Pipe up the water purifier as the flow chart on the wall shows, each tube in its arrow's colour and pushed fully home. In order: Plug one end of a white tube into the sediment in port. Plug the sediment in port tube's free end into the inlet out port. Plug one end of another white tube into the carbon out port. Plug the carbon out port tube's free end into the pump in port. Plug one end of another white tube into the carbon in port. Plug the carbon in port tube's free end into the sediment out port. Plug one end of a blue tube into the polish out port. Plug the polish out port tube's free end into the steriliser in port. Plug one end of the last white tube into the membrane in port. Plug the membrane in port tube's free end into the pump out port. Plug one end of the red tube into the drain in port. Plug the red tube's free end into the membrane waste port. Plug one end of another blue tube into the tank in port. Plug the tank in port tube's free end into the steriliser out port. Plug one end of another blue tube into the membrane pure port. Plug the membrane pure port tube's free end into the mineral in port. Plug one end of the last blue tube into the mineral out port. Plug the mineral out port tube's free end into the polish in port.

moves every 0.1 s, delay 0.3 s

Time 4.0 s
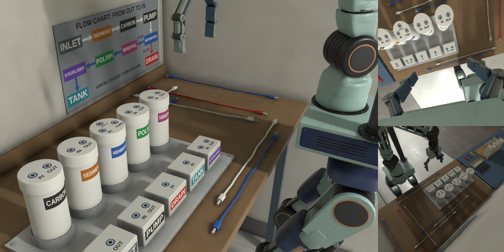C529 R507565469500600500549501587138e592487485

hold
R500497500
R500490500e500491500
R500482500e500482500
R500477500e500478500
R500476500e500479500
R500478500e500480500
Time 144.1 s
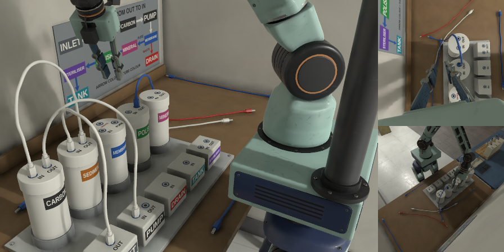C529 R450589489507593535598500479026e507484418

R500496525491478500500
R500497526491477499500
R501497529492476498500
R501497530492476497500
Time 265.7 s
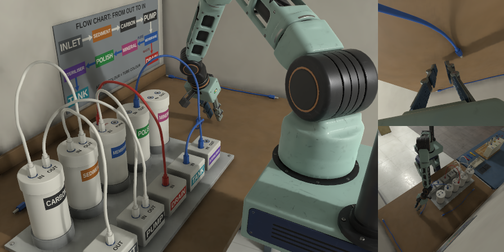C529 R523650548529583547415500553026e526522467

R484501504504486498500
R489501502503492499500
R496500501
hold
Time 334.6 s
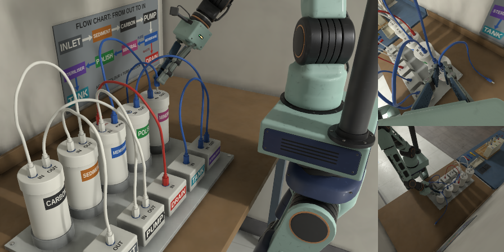C529 R482601509442573465449501586014e569483503

R500505500
R500506500
R499507500
R499508500
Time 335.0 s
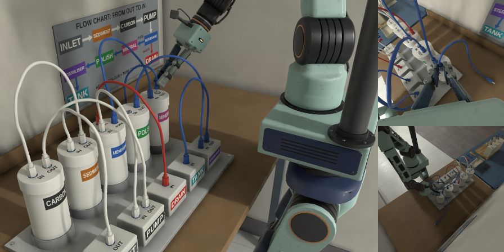C529 R482603509441573465449500586014e569484505

R499509500500500499500
R499509500500500498500
R500510500501500498500
R500512500
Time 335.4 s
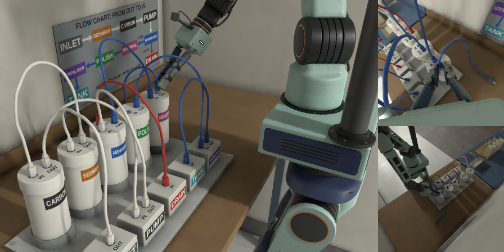C529 R482605509441573465449500586014e569485507

R500514500501500497500
R500516500501500496500
R500517500502501495500
R500516499
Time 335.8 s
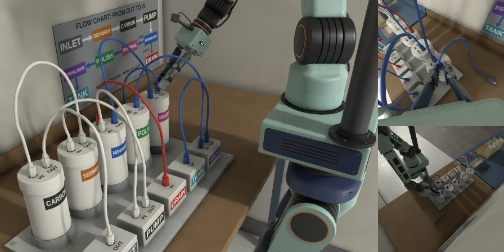C529 R482605509441572464449500586014e569486508

R501518500502500495500
R498501501500500500500
hold
hold
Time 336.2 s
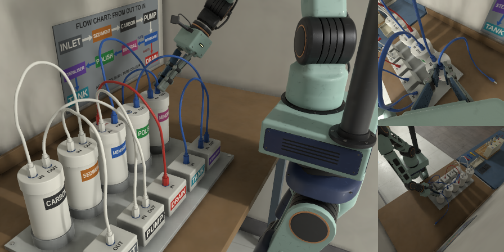C529 R482607509441573465449501586014e569487509

hold
hold
hold
R499499500
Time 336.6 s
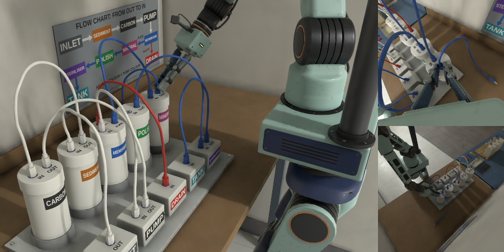C529 R482607510441573464449501586014e569487509

R500498500
hold
hold
R500500500
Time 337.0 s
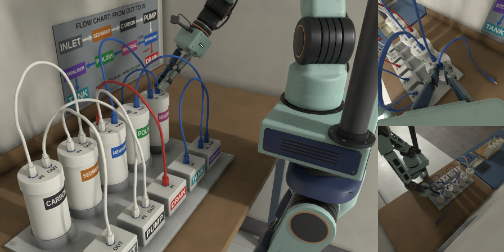C529 R482607510441573464449501586014e569486508

hold
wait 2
R500500500500500500512
hold
hold
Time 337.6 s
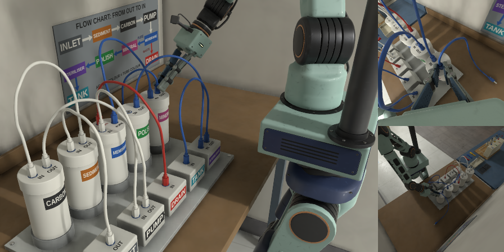C529 R482607509442573465449501586014e569486508

hold
R502496501
R507487504
R509485510501499499500
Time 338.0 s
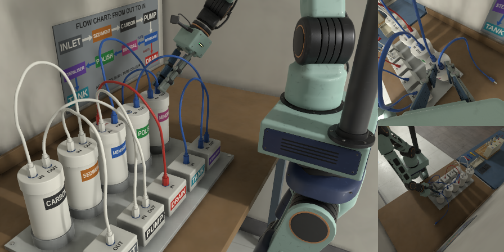C529 R482607510442573465449501586026e569486508

R504497521503496495500
R496511530505494491500
R492520538509493486500
R491524540513492483500
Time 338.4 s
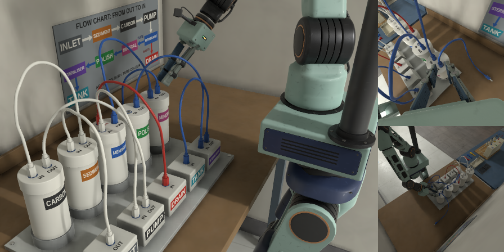C529 R485602512442574465449500586026e570483504

R489526539516492480500
R487528538518493478500
R486528535520493477500
R485529533521492478500
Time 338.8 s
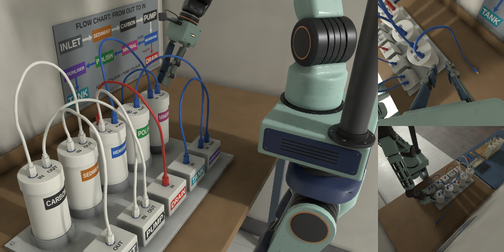C529 R482611529464589471439501579026e558488508

R484531532523491478500
R483533531524490478500
R482535528524490480500
R482535526524489482500
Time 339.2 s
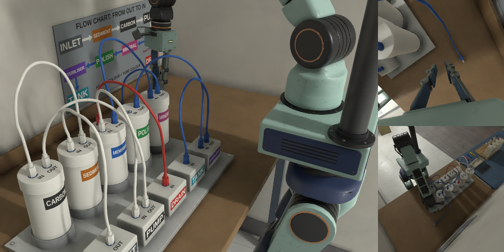C529 R477621542494599492432502573026e534497505

R484534523522488485500
R485530519520487487500
R489523514518489489500
R492517507514492493500
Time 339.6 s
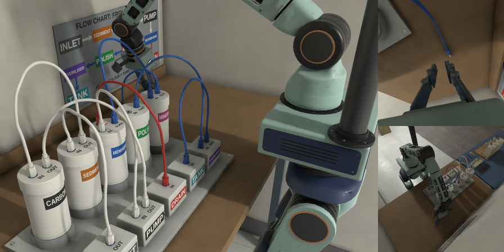C529 R468637556524592530421501561026e508515496

R495515499508495496500
R497514494
R498509495
hold
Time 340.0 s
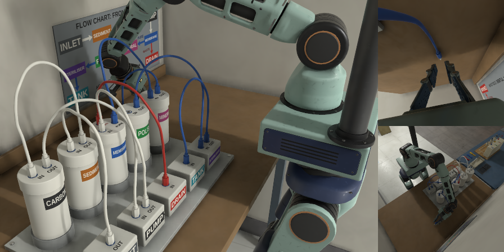C529 R464646561531579554413500550026e495532485

R500501499
hold
hold
hold
R499506499500499500496
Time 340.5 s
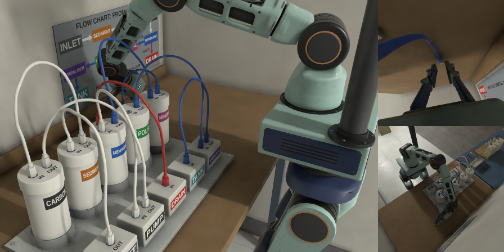C529 R463649559531578555413500549026e493536483

R498511497501498500500
R499512498
R500509499
R500507500
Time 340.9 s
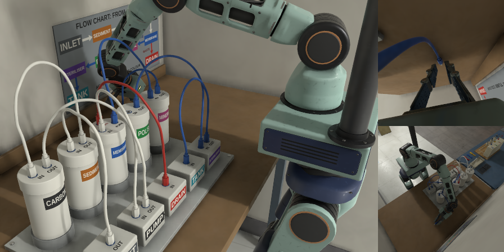C529 R462651559530578555412500548023e493537483

R500507500
hold
R500503500
hold
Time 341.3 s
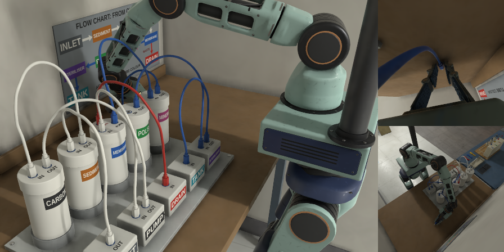C529 R462655559530577556412500547022e492540482

R500503500499500500478
hold
hold
hold
hold
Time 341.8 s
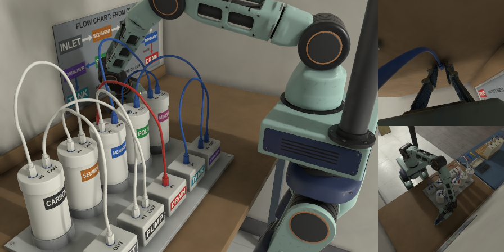C529 R462655559530577556412499547022e492540482

hold
hold
hold
hold
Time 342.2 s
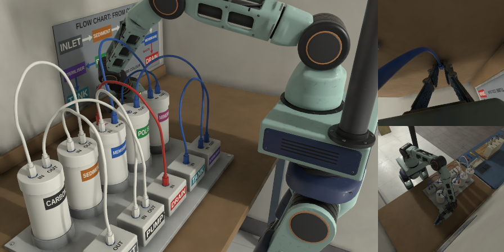C529 R462655559529577556412499547015e492540482

hold
hold
hold
R501494498498500500500
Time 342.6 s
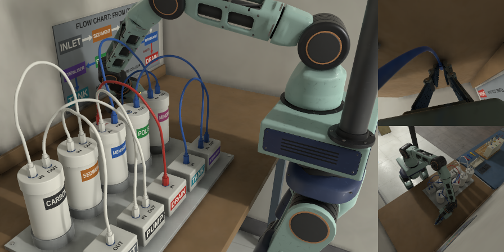C529 R462655559529577556412499547014e492540482

R500486496495499502500
R496478489490496505500
R494475478485491506500
R490469469481487507500
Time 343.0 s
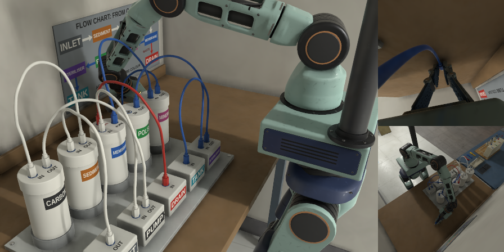C529 R462654558530578555412500547014e492539482

R488465463479485508500
R487463461478485507500
R486464460478484505500
R486464459478483503500
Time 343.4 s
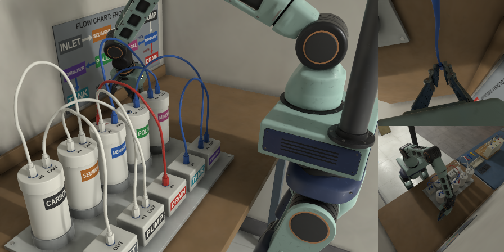C529 R459641548513591539406500533014e501520487

R487464459477482502500
R488465458476481501500
R490467459476480500500
R493468457476480498500
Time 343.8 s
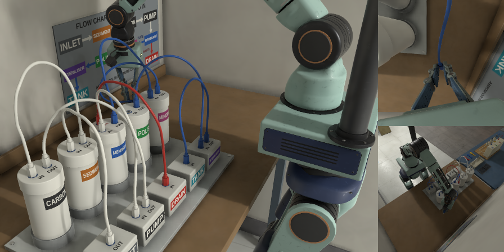C529 R453626530501599511400500508014e517505496

R496469456476479496500
R499472455477479494500
R503474455478479492500
R508476454479478491500
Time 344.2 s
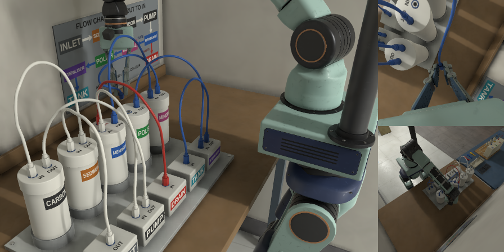C529 R450611512504597478402499479014e523505505

R512479454480478490500
R515482457482479488500
R516486463484480488500
R514492472487483489500
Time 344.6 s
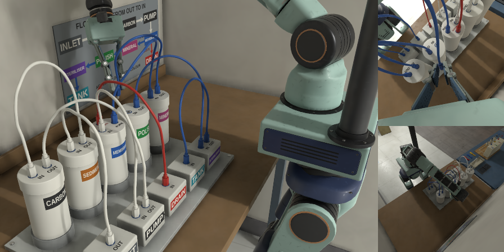C529 R452600493525585454414498449014e517514508

R511497481489486490500
R506506490493492494500
R502514496497497497500
R501512500
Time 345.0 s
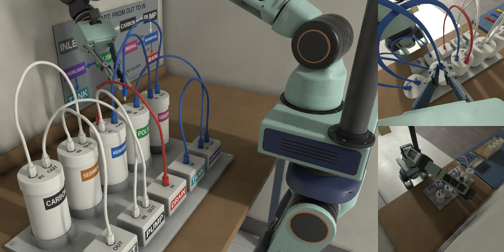C529 R458595479551569448430498428014e508525504

R500506500
hold
hold
hold
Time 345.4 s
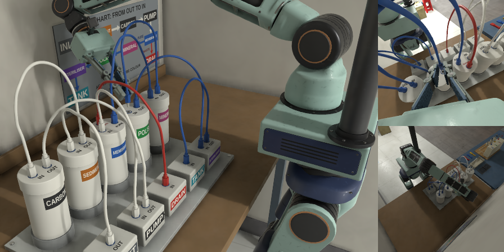C529 R459599477557564448434497425014e503532503

hold
R500501500
R500504501501500500500
R500506501
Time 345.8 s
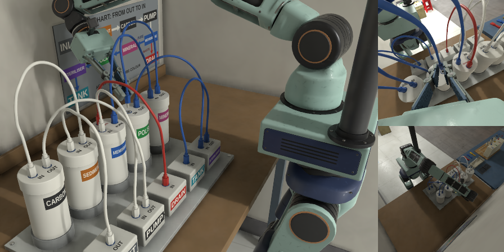C529 R459599477556564448434497425014e503532503

R500506500
R500505500500500501500
R500505500
R500505500
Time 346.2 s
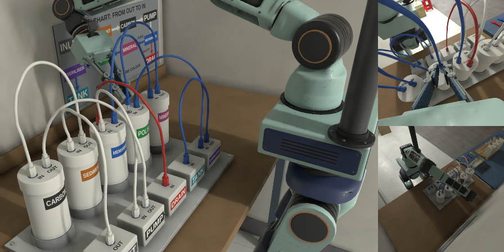C529 R459601478556564449434498425014e503533503

R500506500
R500506500
R500506501
R500508501501500500500
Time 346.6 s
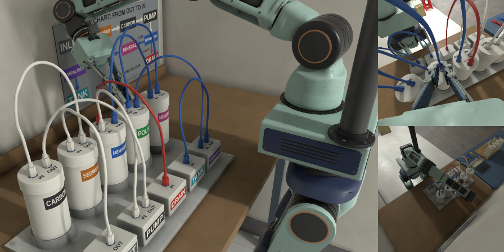C529 R459603478556565448434497425014e503533503

R500509500
R500510500
R500510501
R500512501502500501500
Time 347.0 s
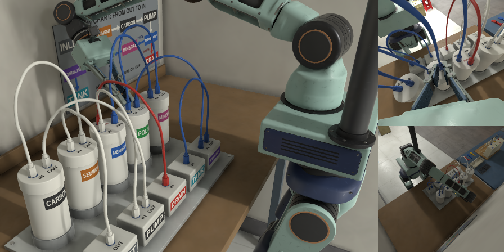C529 R459604478556565448434497425014e503535503

R500514501
R500516501503500501500
R500518501
R500518501503500501500
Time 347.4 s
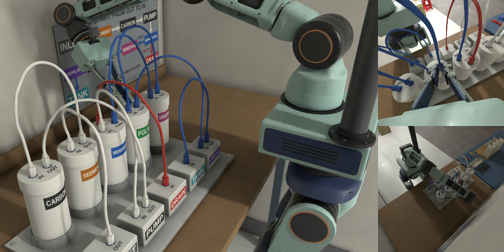C529 R459605478556564448434497425014e502536503

R500518501503500502500
R500520501
R498501500500500500500
hold
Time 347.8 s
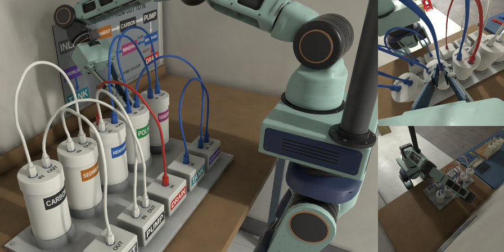C529 R459606478556564448434497425014e502537503

hold
hold
hold
hold
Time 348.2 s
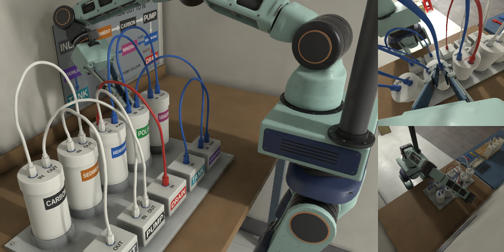C529 R459606478557564448434497425014e502537503

R500499500
R501498500
hold
hold
R500500500500500500500
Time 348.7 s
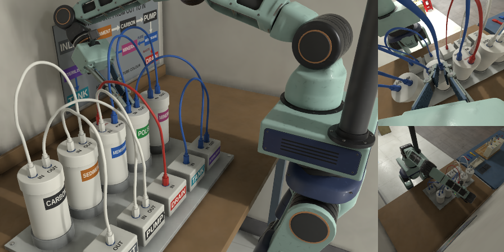C529 R459606478557564448434497425014e502536503

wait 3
R500500500500500500510
R500500500500500500509
hold
hold
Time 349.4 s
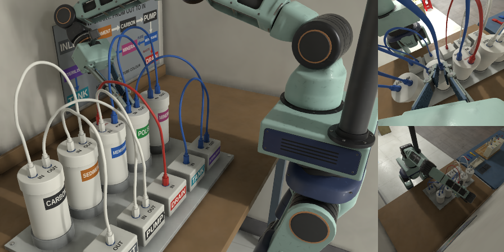C529 R459606478556565448434497425014e503535503

R500500500
R496494504501500501500
R491486509503500503500
R487483516508502507500
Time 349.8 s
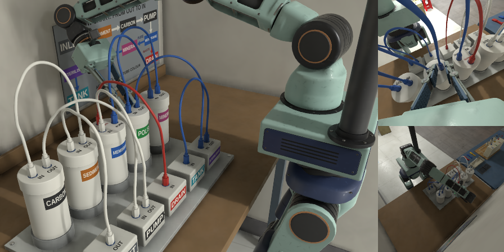C529 R459606478556565448434497425023e503535503

R486486522512505509500
R488488536515509512500
R492490549516512514500
R501487559516513514500
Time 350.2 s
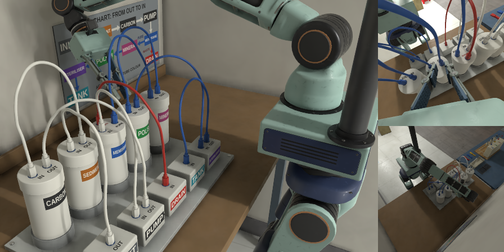C529 R455601483550572453433499426023e503532502

R508485563515514512516
R514484564514514510500
R518483563514515509531
R521482560513515507500
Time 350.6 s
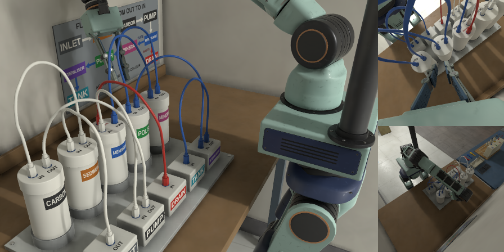C529 R453597501530588463422500437023e514517506

R522482556511515505526
R520485553510514504500
R516487546508513502526
R510489538506512501500
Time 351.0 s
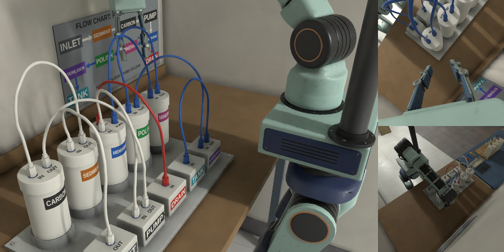C529 R461588531510597479409500459057e530503510

R505491531506511501500
R502496518504507501500
R500498507
hold
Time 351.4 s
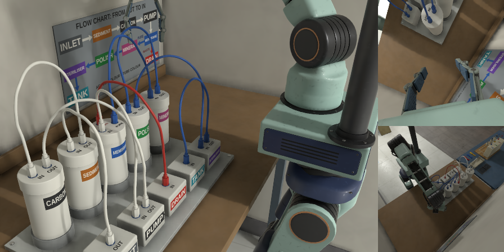C529 R467583550503599488403500477087e538499511

hold
hold
hold
hold
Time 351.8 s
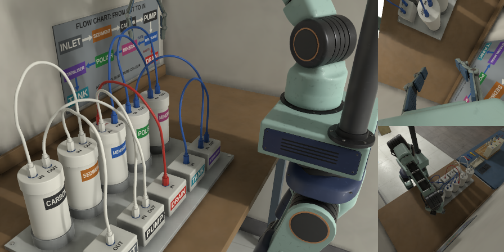C529 R468582553502600491402500482087e538499511

hold
hold
hold
hold
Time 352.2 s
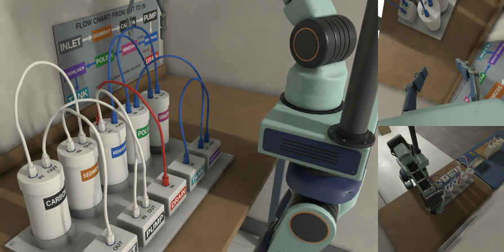C529 R468582553502600491402500482087e538499511

hold
hold
hold
hold
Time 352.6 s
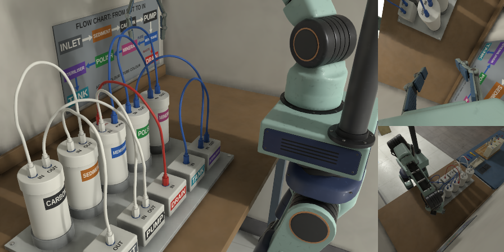C529 R468582553502600491402500482087e538499511

done
